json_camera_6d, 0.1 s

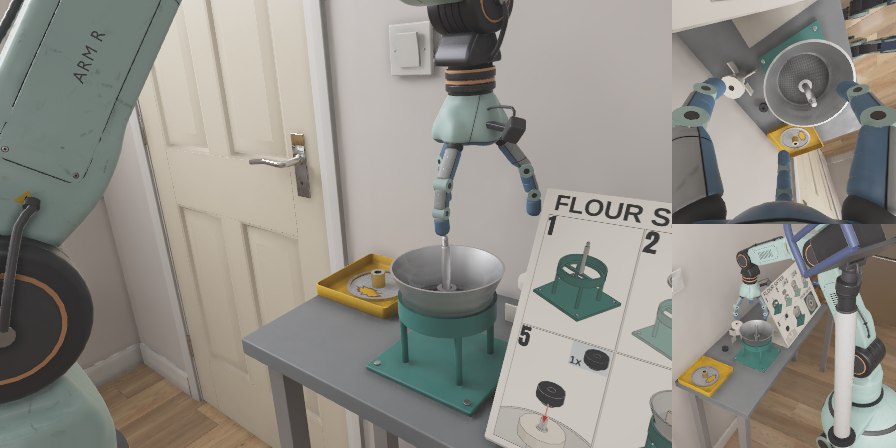R 179 -23 688, 10 93 35, -97 2 23, 129, tips 0 -77 147, 62 36 147, -60 34 147. Base. Camera 457, -9 -94 -34
{"arm": {"position": [0.179, -0.023, 0.688], "rotation": [-0.210, 0.358, -0.910, -0.973, 0.015, 0.230], "gripper": 0.129, "thumb": [0.000, -0.077, 0.147], "index": [0.062, 0.036, 0.147], "middle": [-0.060, 0.034, 0.147]}, "base": [0.000, 0.000, 0.000]}

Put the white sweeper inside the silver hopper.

{"arm": {"position": [0.226, -0.026, 0.708], "rotation": [-0.209, 0.359, -0.910, -0.973, 0.016, 0.230], "gripper": 0.112, "thumb": [0.000, -0.069, 0.147], "index": [0.053, 0.031, 0.147], "middle": [-0.050, 0.029, 0.147]}, "base": [0.000, 0.000, 0.000]}
